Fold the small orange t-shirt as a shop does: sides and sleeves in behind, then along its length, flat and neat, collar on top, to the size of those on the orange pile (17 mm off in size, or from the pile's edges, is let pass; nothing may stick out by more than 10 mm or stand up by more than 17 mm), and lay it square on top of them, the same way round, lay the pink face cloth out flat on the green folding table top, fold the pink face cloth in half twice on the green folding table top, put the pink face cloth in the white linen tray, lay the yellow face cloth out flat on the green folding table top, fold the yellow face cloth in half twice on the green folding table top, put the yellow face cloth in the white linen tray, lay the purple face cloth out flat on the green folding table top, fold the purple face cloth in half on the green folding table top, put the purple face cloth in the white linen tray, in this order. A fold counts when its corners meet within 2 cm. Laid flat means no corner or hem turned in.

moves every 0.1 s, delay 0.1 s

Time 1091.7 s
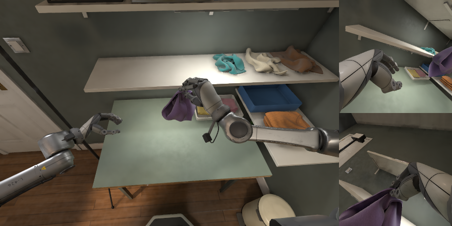C550 R512591355444540572475408532000t516538635i525553635m507554637r489552631e631588291 L440636346586549514506517402033t515474634i525425636m507425635r489424631e356599240

R504528508498501498500t502516495e496509498
R503527507498501499500t502516495e496510498
R503528505498501499500t502516495e495510499
R503529504498501498500t502516495e495510499
R503529504498502498500t502516495e494511498
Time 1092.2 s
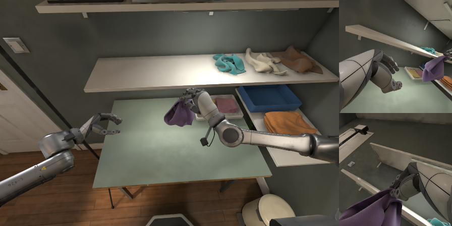C550 R514607360446544572474410535000t516538635i525553635m507554637r489552631e629593290 L440636346586549514506517402033t515474634i525425636m507425635r489424631e356599240

R503528503t502516495e494511498
R503529503499501499500t502516495e494511499
R503530503498502499500t502516495e493511500
R503529502498502499500t502516495
R502529501498501499500t502516495
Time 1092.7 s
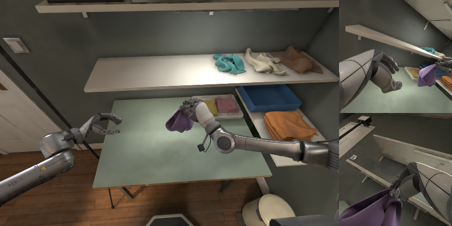C550 R515624363449547572473412539000t516538635i525553635m507554637r489552631e626599289 L440636346586549514506517402033t515474634i525425636m507425635r489424631e355599240

R502529501498501499500t502516495
R501529500499501499500t502516495
R500529499499501498500t502516495
R499528497498501498500t502516495
R498527494t502516495e491510501
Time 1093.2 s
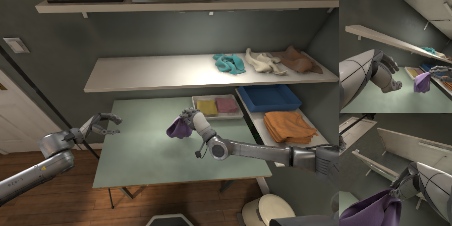C550 R516642364452550572472413542000t516538635i525553635m507554637r489552631e622606287 L440636346586549514506517402033t515474634i525425636m507425635r489424631e356599240

R496527490498500499500t502516495
R495527488t502516495
R494527486499500499500t502516495
R493526485499500499500t502516495
R492524484t502516495
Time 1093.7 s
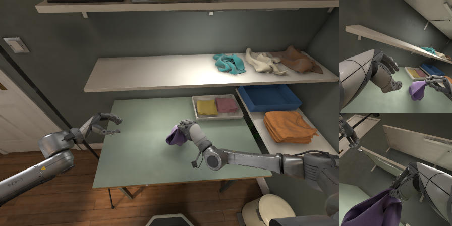C550 R513657358453553571471415544000t516538635i525553635m507554637r489552631e617613286 L440636346586549514506517402033t515474634i525425636m507425635r489424631e356599240

R492522483499501499500t502516495
R491521482t502516495
R491522480500501500500t502516495
R489521479500501500500t502516495
R489520479500501500500t502516495
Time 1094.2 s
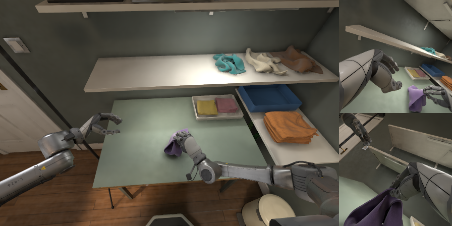C550 R508670348454553571471415545000t516538635i525553635m507554637r489552631e611621281 L440636346586549514506517402033t515474634i525425636m507425635r489424631e356599240

R490520479500502500500t502516495
R489520478t502516495
R489519478500501500500t502516495
R490519478501501500500t502516495
R489518478501501501500t502516495
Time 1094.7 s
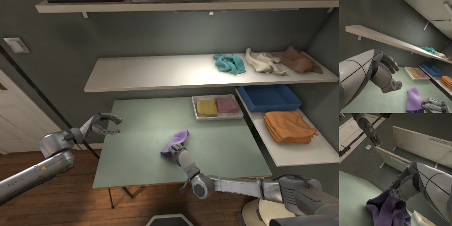C550 R502682337456553572472415545000t516538635i525553635m507554637r489552631e603630274 L440636346586549514506517402033t515474634i525425636m507425635r489424631e356599240

R489517478501502501500t502516495
R490515479t502516495
R492513482501501500500t502516495
R494509486501501501500t502516495
R496506489t502516495
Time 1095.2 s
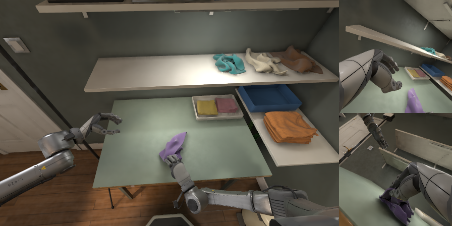C550 R497690328457551575474414544000t516538635i525553635m507554637r489552631e595637267 L440636346586549514506517402033t515474634i525425636m507425635r489424631e356599240

R499503494t502516495
Rt502516495
Rt502516495
Rt502516495
Rt502516495
Rt502516495
Rt502516495
R502500500t502516495
Rt502516495
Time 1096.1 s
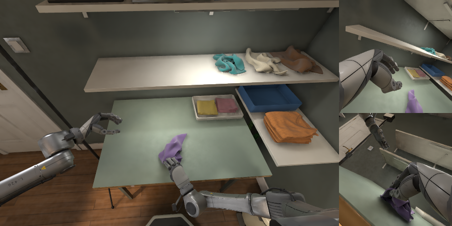C550 R495691325457551575475414544000t516538635i525553635m507554637r489552631e593638266 L440636346586549514506517402033t515474634i525425636m507425635r489424631e356599240

Rt502516495
R501499499t502516495
Rt502516495
R500500500t502516495
R499500502t502516495
R499500503t502516495
R499501503t502516495
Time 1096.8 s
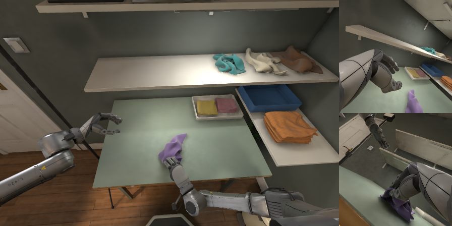C550 R495692326457550575475414544000t516538635i525553635m507554637r489552631e592638266 L440636346586549514506517402033t515474634i525425636m507425635r489424631e356599240

R499501502t502516495
Rt502516495
Rt502516495
Rt502516495
Rt502516495
Rt502514496i498494498m500495498r500502500
R500500500t501506498i500503500m500503499r500508501
R499499500t500498499i500510500m500511499r500515501
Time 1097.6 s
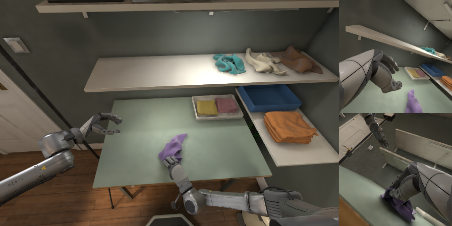C550 R495692327457551575475414544000t516538635i525553636m507554637r489552631e591638267 L440636346586549514506517402033t515474634i525425636m507425635r489424631e356599240

R499496500t499495499i500514500m500512499r500511500
R500496500i500516499m500511499r500509499
R500498500501500500500i500508500m500505500
Rt500499500i500501500
hold
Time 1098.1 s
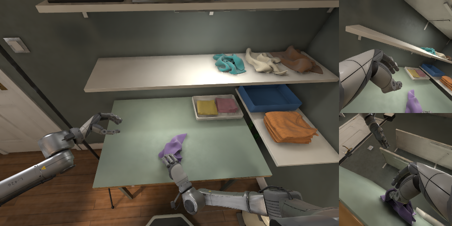C550 R494691328457550575475414544020t516533634i525570635m507568635r489568631e591638267 L440636346586549514506517402033t515474634i525425636m507425635r489424631e356599240

Rm500499500
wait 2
R500497499
R499495499
R499495499
R499495500
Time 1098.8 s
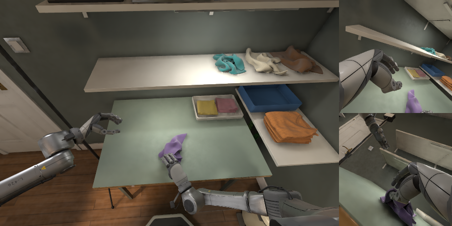C550 R493690328457550575475413543019t516533634i525568635m507568635r489569631e591638267 L440636346586549514506517402033t515474634i525425636m507425635r489424631e356599240

R499494500
R499494499
R498495499
R498495500
hold
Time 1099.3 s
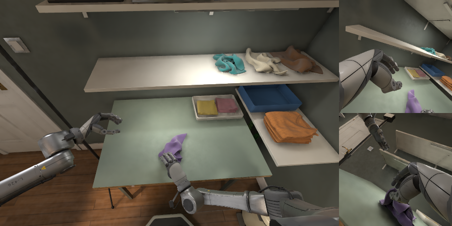C550 R492688328457550575475413543019t516533634i525568635m507568635r489569631e592638267 L440636346586549514506517402033t515474634i525425636m507425635r489424631e356599240

R501498499
hold
hold
R502501498t500501500i500498500m500498500r500499500
R502503498t501505500i500495500m500495500r500496500
R502503498i500495500m500495500
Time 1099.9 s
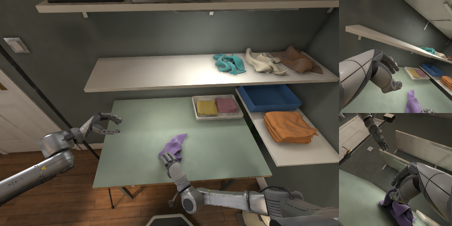C550 R492687328457550575475413543018t516533634i525567635m507567635r489569631e592638267 L440636346586549514506517402033t515474634i525425636m507425635r489424631e356599240

R502502498t501504500i500495500m500495500r500496500
Rt501504500i500495500m500495500r500496500
Rt501504500i500495500m500495500r500496500
Rt501504500i500494500m500494500r500496500
Rt501504500i500494500m500494500r500496500
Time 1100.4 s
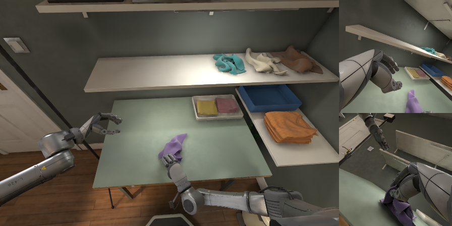C550 R492689327457550575475413543003t517540634i525559636m507559636r489562631e592638267 L440636346586549514506517402033t515474634i525425636m507425635r489424631e356599240

Rt501506500i500493499m500493499r500495500
Rt501503499i499496499m499497499r500495500
Rt501510497i498493498m499495498r500493500
Rt502515495i498492497m499493497
Rt502518495i498491497m500493497
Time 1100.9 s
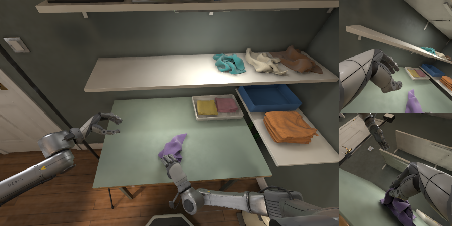C550 R492689327457550575475413543001t516538636i525555636m506556637r489554631e592638267 L440636346586549514506517402033t515474634i525425636m507425635r489424631e356599240

Rt502518495
R501498499t502517495
R501492500t502517495
R501484501t502517495
R501476502t502517495e511493504
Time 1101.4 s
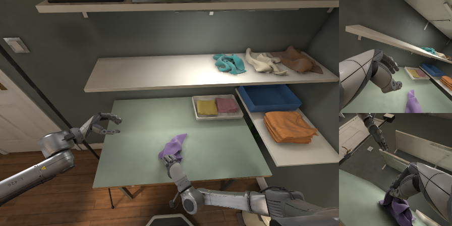C550 R492686327457550575475413543000t516539636i525554636m507556637r489551631e592638267 L440636346586549514506517402033t515474634i525425636m507425635r489424631e356599240

R502471503t502517494e513492505
R503469504t502517494e514492504
R504468504t502517495
R504468504t502518495
R505470505t502518495
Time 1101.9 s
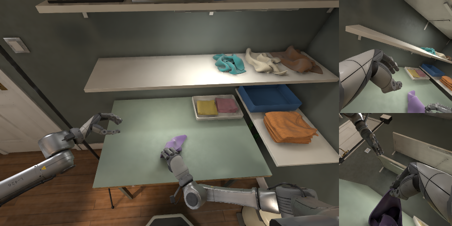C550 R493671330457551575475414544000t516539636i525554635m507556637r489551631e600634268 L440636346586549514506517402033t515474634i525425636m507425635r489424631e356599240

R506470506t502517494
R507469506501500501500t502518494
R509470506t502518494i498492497
R510471507501499501500t502518494
R510470507t502518494
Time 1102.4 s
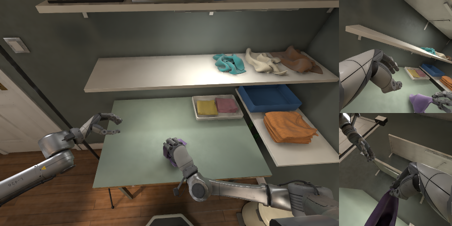C550 R497654333457550575475414544000t516539636i525554635m507556637r489551631e607630269 L440636346586549514506517402033t515474634i525425636m507425635r489424631e356599240

R511470507502499501500t502518494e514486509
R512471507502499501500t502518494e514485510
R511471507t502518495e513486508
R510470507501499501500t502518495
R509470506502499501500t502518494
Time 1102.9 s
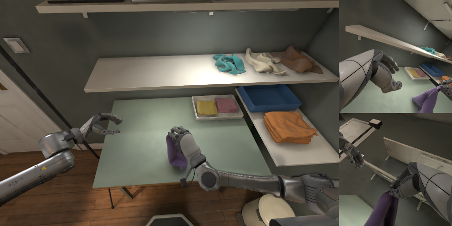C550 R502638338455549575475413542000t516539636i525554635m507556637r489551631e615622273 L440636346586549514506517402033t515474634i525425636m507425635r489424631e356599240

R508470506502499501500t502518494
R507470506t502518494
R508470506501499501500t502518494
R507470505502499501500t502518494e510485510
R507469505502499501500t502518494
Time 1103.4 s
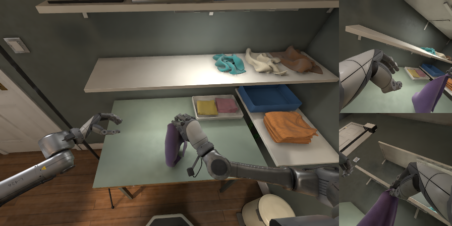C550 R506622342453547575475411539000t516539636i525554636m507556637r489551631e621616275 L440636346586549514506517402033t515474634i525425636m507425635r489424631e356599240

R507469505502498501500t502518494
R506470505t502518494
R506469505502499501500t502518494e507485510
R506469504502498502500t502518495e508483511
R506470504502498502500t502518495e507483509
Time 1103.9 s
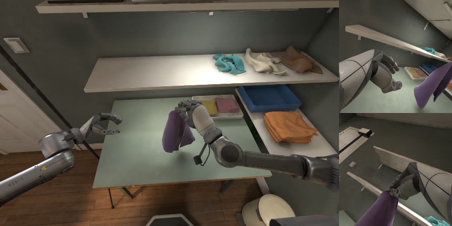C550 R509605345450544575475410536000t516539636i525554635m507556637r489551631e626607280 L440636346586549514506517402033t515474634i525425636m507425635r489424631e356599240

R505472504t502518494e505485508
R504475503502499501500t502518494e504487507
R503481502t502518494m499492496
R503486501t502518494
R501492500t502518494
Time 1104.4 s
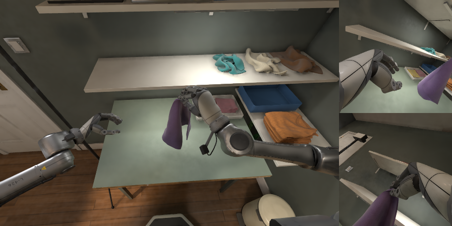C550 R511593347447541574476409534000t516539636i525554636m507556637r489551631e629599284 L440636346586549514506517402033t515474634i525425636m507425635r489424631e356599240

R500497499t502518494
Rt502518494
Rt502518494
Rt502518494
Rt502518494
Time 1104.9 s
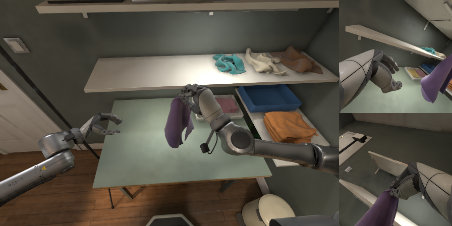C550 R511591347447541574476409533000t516539636i525554635m507556637r489551631e629599285 L440636346586549514506517402033t515474634i525425636m507425635r489424631e356599240

Rt502518494
Rt502518494
Rt502518494
Rt502518494
Rt502518495
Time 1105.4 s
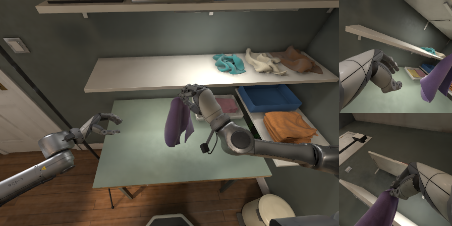C550 R511591347447541574476409533000t516539636i525554635m507556637r489551631e629599285 L440636346586549514506517402033t515474634i525425636m507425635r489424631e356599240

Rt502518495
Rt502518494
Rt502518494
Rt502518494
Rt502518494
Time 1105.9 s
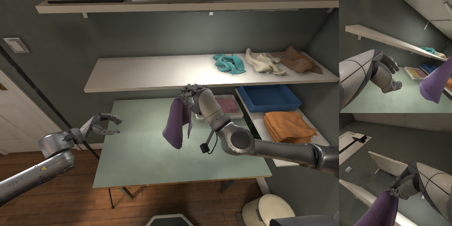C550 R511591347447541574476409533000t516539636i525554635m507556637r489551631e629599285 L440636346586549514506517402033t515474634i525425636m507425635r489424631e356599240

Rt502518494
Rt502518494
Rt502518494
Rt502518494
Rt502518494
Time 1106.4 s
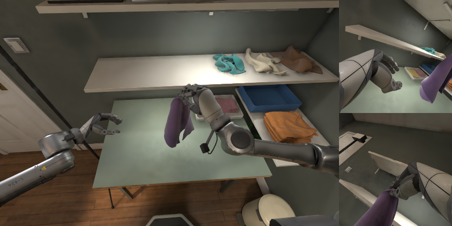C550 R511591347447541574476409533000t516539636i525554635m507556637r489551631e629599285 L440636346586549514506517402033t515474634i525425636m507425635r489424631e356599240

Rt502518494
Rt502518494
Rt502518494
Rt502518495
Rt502518495
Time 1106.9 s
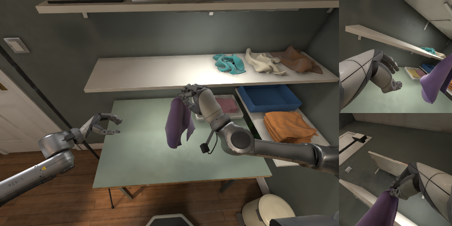C550 R511591347447541574476409533000t516539636i525553635m507556637r489551631e629599285 L440636346586549514506517402033t515474634i525425636m507425635r489424631e356599240

Rt502518494
Rt502518494
Rt502518494
Rt502518494
Rt502518494
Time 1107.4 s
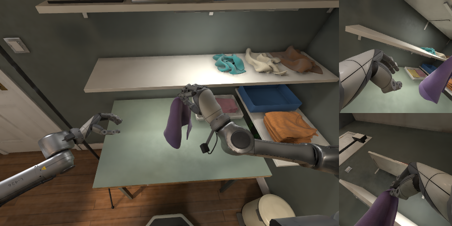C550 R511591347447541574476409533000t516539636i525554635m507556637r489551631e629599285 L440636346586549514506517402033t515474634i525425636m507425635r489424631e356599240

Rt502518494
Rt502518494
Rt502518494
Rt502518494
Rt502518494
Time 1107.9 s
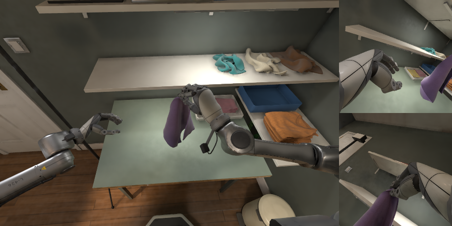C550 R511591347447541574476409533000t516539636i525553635m507556637r489551631e629599285 L440636346586549514506517402033t515474634i525425636m507425635r489424631e356599240

Rt502518494
Rt502518494
Rt502518495
Rt502518495
Rt502518494
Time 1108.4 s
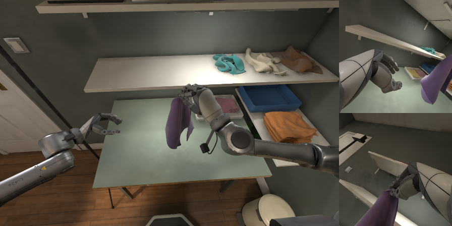C550 R511591347447541574476409533000t516539636i525553635m507556637r489551631e629599285 L440636346586549514506517402033t515474634i525425636m507425635r489424631e356599240

Rt502518494
Rt502518494
Rt502518494
Rt502518494
Rt502518494
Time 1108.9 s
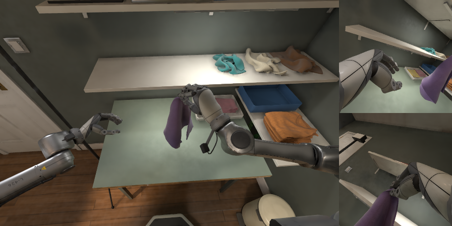C550 R511591347447541574476409533000t516539636i525554635m507556637r489551631e629599285 L440636346586549514506517402033t515474634i525425636m507425635r489424631e356599240

Rt502518494
Rt502518494
Rt502518494
Rt502518494
Rt502518494
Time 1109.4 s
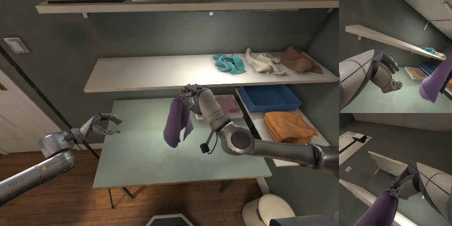C550 R511591347447541574476409533000t516539636i525553635m507556637r489551631e629599285 L440636346586549514506517402033t515474634i525425636m507425635r489424631e356599240

Rt502518494
Rt502518495
Rt502518495
Rt502518494
Rt502518494
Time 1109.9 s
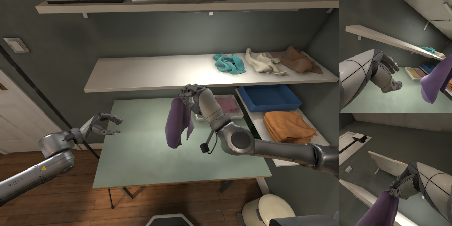C550 R511591347447541574476409533000t516539636i525554635m507556637r489551631e629599285 L440636346586549514506517402033t515474634i525425636m507425635r489424631e356599240

Rt502518494
Rt502518494
Rt502518494
Rt502518494
Rt502518494
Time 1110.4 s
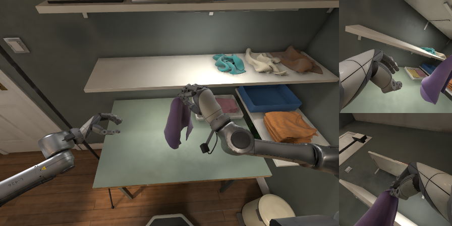C550 R511591347447541574476409533000t516539636i525553635m507556637r489551631e629599285 L440636346586549514506517402033t515474634i525425636m507425635r489424631e356599240

Rt502518494
Rt502518494
Rt502518494
Rt502518494
Rt502518495
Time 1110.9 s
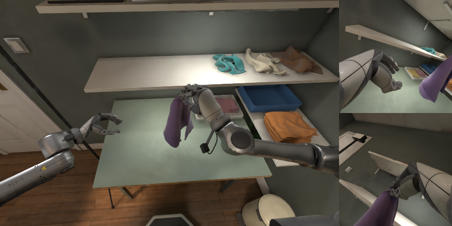C550 R511591347447541574476409533000t516539636i525553635m507556637r489551631e629599285 L440636346586549514506517402033t515474634i525425636m507425635r489424631e356599240

Rt502518495
Rt502518494
Rt502518494
Rt502518494
Rt502518494
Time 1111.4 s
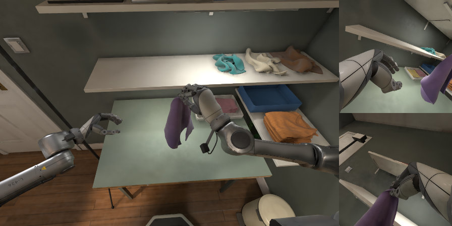C550 R511591347447541574476409533000t516539636i525554635m507556637r489551631e629599285 L440636346586549514506517402033t515474634i525425636m507425635r489424631e356599240

Rt502518494
Rt502518494
Rt502518494
Rt502518494
Rt502518494
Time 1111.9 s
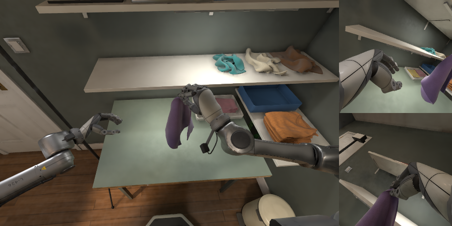C550 R511591347447541574476409533000t516539636i525553635m507556637r489551631e629599285 L440636346586549514506517402033t515474634i525425636m507425635r489424631e356599240

Rt502518494
Rt502518494
Rt502518495
Rt502518495
Rt502518494
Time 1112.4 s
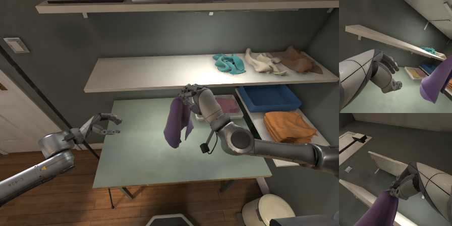C550 R511591347447541574476409533000t516539636i525553635m507556637r489551631e629599285 L440636346586549514506517402033t515474634i525425636m507425635r489424631e356599240

Rt502518494
Rt502518494
Rt502518494
Rt502518494
Rt502518494
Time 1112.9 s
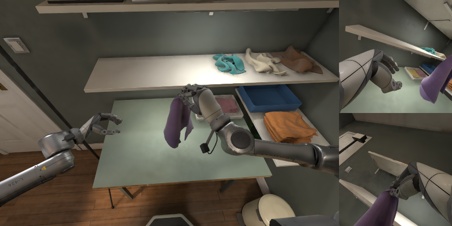C550 R511591347447541574476409533000t516539636i525553635m507556637r489551631e629599285 L440636346586549514506517402033t515474634i525425636m507425635r489424631e356599240

Rt502518494
Rt502518494
Rt502518494
Rt502518494
Rt502518494
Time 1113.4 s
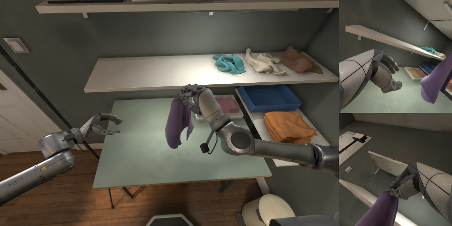C550 R511591347447541574476409533000t516539636i525553635m507556637r489551631e629599285 L440636346586549514506517402033t515474634i525425636m507425635r489424631e356599240

Rt502518495
Rt502518495
Rt502518494
Rt502518494
Rt502518494
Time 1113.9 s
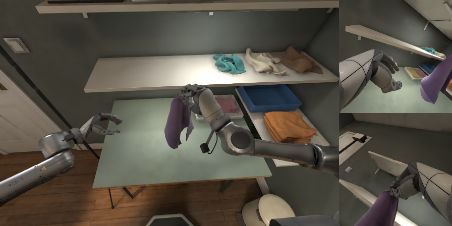C550 R511591347447541574476409533000t516539636i525554635m507556637r489551631e629599285 L440636346586549514506517402033t515474634i525425636m507425635r489424631e356599240

Rt502518494
Rt502518494
Rt502518494
Rt502518494
Rt502518494
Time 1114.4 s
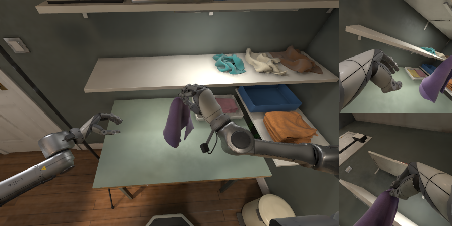C550 R511591347447541574476409533000t516539636i525553635m507556637r489551631e629599285 L440636346586549514506517402033t515474634i525425636m507425635r489424631e356599240

Rt502518494
Rt502518494
Rt502518494
Rt502518495
Rt502518495
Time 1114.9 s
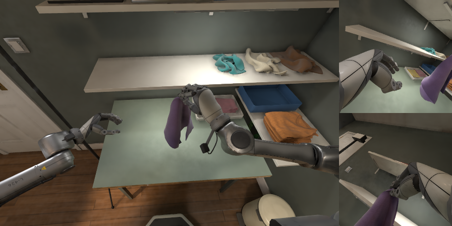C550 R511591347447541574476409533000t516539636i525553635m507556637r489551631e629599285 L440636346586549514506517402033t515474634i525425636m507425635r489424631e356599240

Rt502518494
Rt502518494
Rt502518494
Rt502518494
Rt502518494
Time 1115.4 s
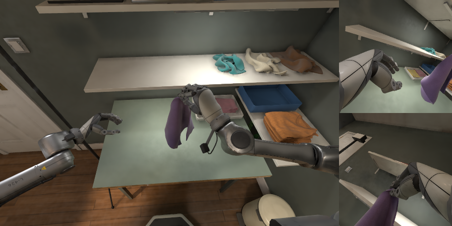C550 R511591347447541574476409533000t516539636i525553635m507556637r489551631e629599285 L440636346586549514506517402033t515474634i525425636m507425635r489424631e356599240

Rt502518494
Rt502518494
Rt502518494
Rt502518494
Rt502518494
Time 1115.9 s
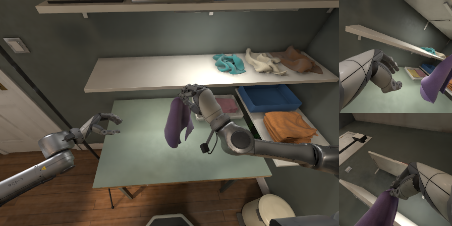C550 R511591347447541574476409533000t516539636i525553635m507556637r489551631e629599285 L440636346586549514506517402033t515474634i525425636m507425635r489424631e356599240

Rt502518495
Rt502518495
Rt502518494
Rt502518494
Rt502518494
